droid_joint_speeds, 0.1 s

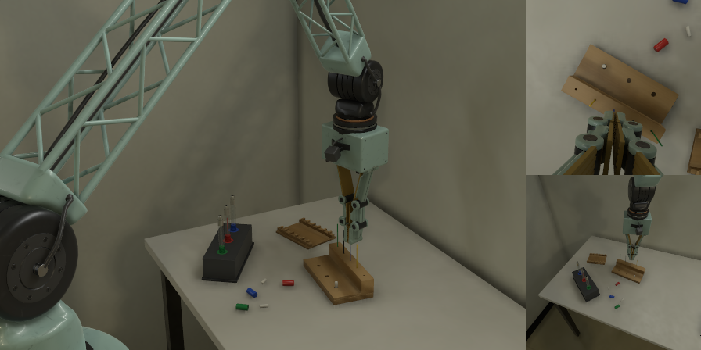R joints 62 51 94 0 36 13, 424 -742 111, 0 0 -100, 97 26 0, 0. Torso joints 161. Base. Camera -929 69 895, 84 -38 -38, -42 -91 -3

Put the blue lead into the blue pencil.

[0.00, 0.00, 0.00, 0.00, 0.00, 0.00, 1.00, 0.000, 0.000, 0.000, 0.00]
